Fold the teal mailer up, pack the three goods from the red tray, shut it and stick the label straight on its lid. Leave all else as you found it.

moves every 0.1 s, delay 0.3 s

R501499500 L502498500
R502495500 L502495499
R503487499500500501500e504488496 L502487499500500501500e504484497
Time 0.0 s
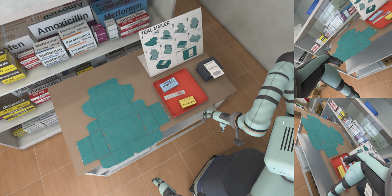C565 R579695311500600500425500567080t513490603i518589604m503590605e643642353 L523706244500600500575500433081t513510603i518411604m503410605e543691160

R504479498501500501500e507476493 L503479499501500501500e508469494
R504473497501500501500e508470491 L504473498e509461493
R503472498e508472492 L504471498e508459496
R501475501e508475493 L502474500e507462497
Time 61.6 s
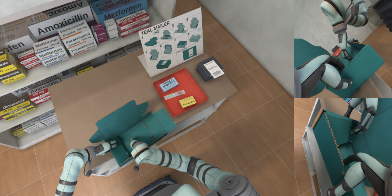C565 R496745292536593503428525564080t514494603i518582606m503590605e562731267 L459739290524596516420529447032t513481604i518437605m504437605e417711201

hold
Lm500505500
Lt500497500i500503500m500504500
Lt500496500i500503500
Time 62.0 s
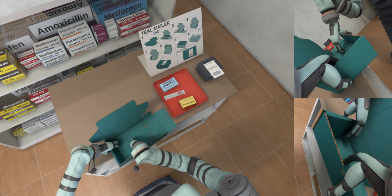C565 R496745292536593503428525564080t514494603i518582606m503590605e562731267 L459745290512599507418514445028t513479604i518438605m504438605e417709206

L501500500498500503500t501491498i500506499m500505499
L501500500495500507500t501490498i500506499
L500500499495500508500t501488497i500509498m500508498
L498500498497500505500t501487496
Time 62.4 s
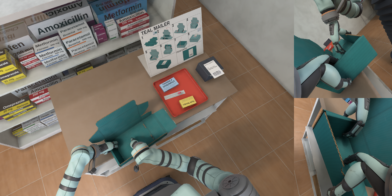C565 R496745292536593503428525564080t514494603i518582606m503590605e562731267 L459745290511599507418513445025t513478604i518440605m504441605e417709206

L497500498498500502500t501487496i499510498m500509498
L497500498t501487496i499511498
L497500497499500501500t501487496i499512497m500510497
Lt501486496i500513497e501502499
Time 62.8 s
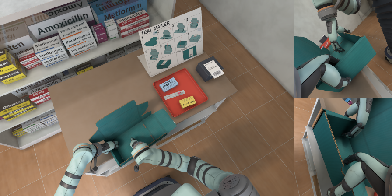C565 R496745292536593503427525564080t514494603i518582606m503590605e562731267 L459745290503600502417503445022t513475604i518441605m504441605e416706209

Lt501486495i500514496m500511496
Ri500492502 Lt501485495i500515496m500512496
Lt502484494
Lt502483494i499516496
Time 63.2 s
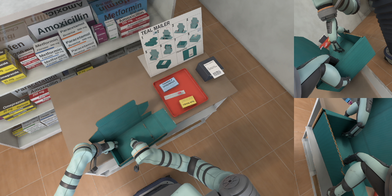C565 R496745292536593503427525564080t514494603i518582606m503590605e562731267 L458745289502600501417502445021t513474603i518441605m503440606e416706209

Lt502483493i499516495m501513496
Lt502482493i499517495
Ri500493501 Lt502481492i500518494m501513495
hold
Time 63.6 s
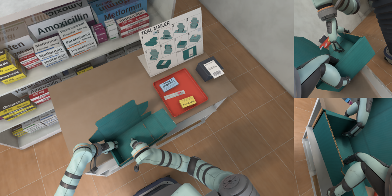C565 R496745292536593503427525564080t514494603i518582606m503590605e562731267 L458745289502600501417502445020t513473603i517441605m503441605e416706209

Ri501494501 Lt502480492m500511496
Ri501495501 Lt502478491i499516495m500512497
Lt503478490i499516495m500511497
Lt503477489i499516494m500511496
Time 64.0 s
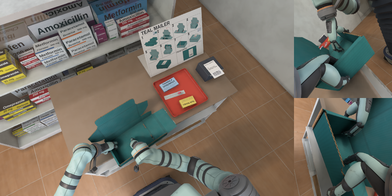C565 R496745292536593503427525564080t514494603i517582606m503590605e562731267 L458745289502600501417502445013t513471602i518446604m504446604e416706209

Lt503476488i500514494m500509496
Ri502496501 Lt503475487i500515494m500510496
Lt504474486i500516493m501510496
Lt504473485i499517493m501511496
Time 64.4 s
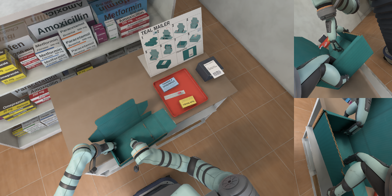C565 R496745292536593503427526564080t514494603i517582606m503590605e562731267 L457745289502600501417502445004t513467602i517451603m504451603e416706208

Ri502497500 Lt504471484i497518492m501512495
Lt502479491i496512495m500508497
Ri502498500 Lt501495498i501503499m500502499
Ri502497501 Lt501501500i503499500m500499500
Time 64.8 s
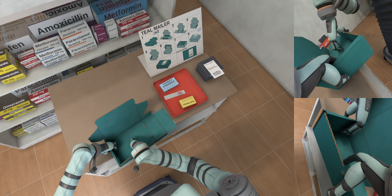C565 R496745292536593503427526564080t514494603i517582606m503590605e562731267 L457745289502600501417502445003t513468603i519452604m504452604e416706209

Ri502496501 Li502498500m500498500
Lt500501499i502498499m500498499
Lt500501499i502497499m500497499
Ri502495501 Lt500503500i502496500m500496500
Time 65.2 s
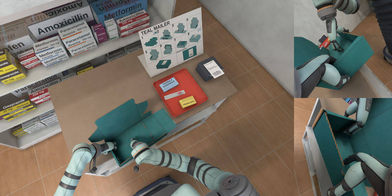C565 R496745292536593503428526564080t514494603i517583606m503590605e562731267 L458745289502600501417502445006t513470603i519451604m504451604e416706209

Rt499500500 Lt500503500m500497500
L501495501t500506501i500496501m500496501
Ri502494501 L501484501500500501500t500506501i498497501m500496501
L501473499t500505501i497497501m500496501
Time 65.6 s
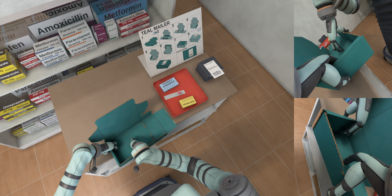C565 R496745292536593503428526564080t514494603i517583606m503590605e562731267 L458745289502600501417502445011t513472602i521448603m504448604e416706209

L502467497498500503500t500504501i497497501
Ri502493502 L501467494m500498500
Ri502492502 L494475489502500497500
Rt501500500 L489486488505500493500i499499500m500499500
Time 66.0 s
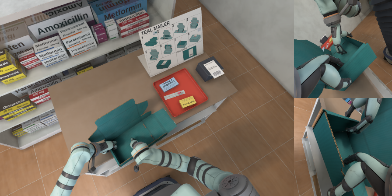C565 R496745292536593503428525564080t513493603i517582606m503590605e562731267 L458737288500600500417500445023t513478604i520443605m504443605e414703209

L493501492503500494500
L498511498
Ri502493501 L501513501
L501513500
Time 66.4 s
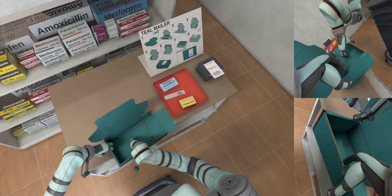C565 R496745292536593503428525564080t514493603i517582606m503590605e562731267 L455729284505600504417506445026t513480604i518441605m504441605e409698205

L500514500
L499513500i500498502
Li500497502m500497502
hold
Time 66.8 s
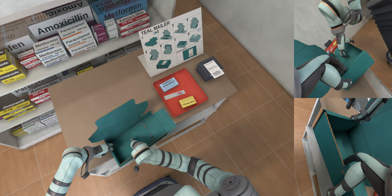C565 R496745292536593503428525564080t514493602i518583606m503590605e562730267 L455731284507600505417509445025t513480604i518443604m504443604e410700204

Li500496502
Lm500497503
Li500495503m500496503
Ri501491502
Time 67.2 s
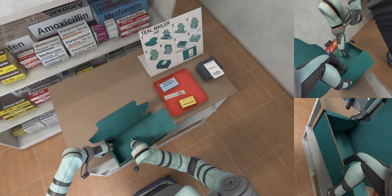C565 R496745292536593504428525564080t514493602i518583606m503590605e562730268 L455731284508600505417510445025t513480604i518443604m504443604e410700204

hold
Rt500501500
Li500495501
Ri502492501
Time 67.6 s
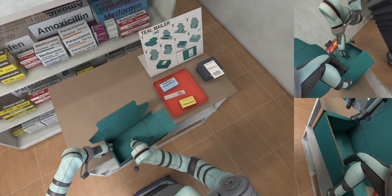C565 R496745292536593504428525564080t514493602i517583606m503590605e562730268 L455730284508600505417510445026t513480604i518442606m504442605e410700203

hold
Li500494501
Ri502492501
Lm500496502
hold
hold
Ri502491502 Li500494501
Lm499497502
hold
hold
Li501493501
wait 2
L496497496502499497500e501505489
Rt499500500 L491484492506499490500
L486480491509499487500i500501500m501500500
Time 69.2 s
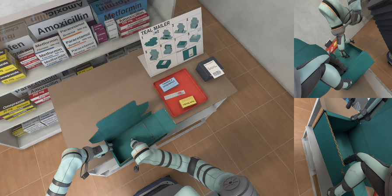C565 R496745292536593504428525564080t514494602i517583606m503590605e562730268 L455731284508600506417510445026t513480604i518442605m503441605e410700203

Ri502493501 L480485490509500487500t500498500i499507499m501507498
L474490491509500486500t500496500i499509499
L471494494510500486500i500508499
L473497499510500486500i500504499
